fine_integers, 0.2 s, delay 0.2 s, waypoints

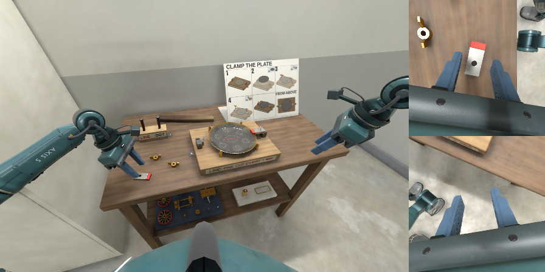R 442 -348 157, 23 24 -94, 76 -65 1, 40. L 436 229 55, -2 -35 -94, -100 5 0, 42. Base. Head 0 41. Camera 114 0 481, 76 0 -66, 0 -100 0
44185,-34808,15666,-27043,-12461,-4698,3990,43589,22876,5494,19691,-20794,3518,4237,0,0,0,-18,7148

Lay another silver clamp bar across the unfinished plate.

44196,-34787,15654,-27043,-12460,-4698,3990,43508,22796,1606,19606,-20863,3490,4237,-3,-5,-1,-26,7146
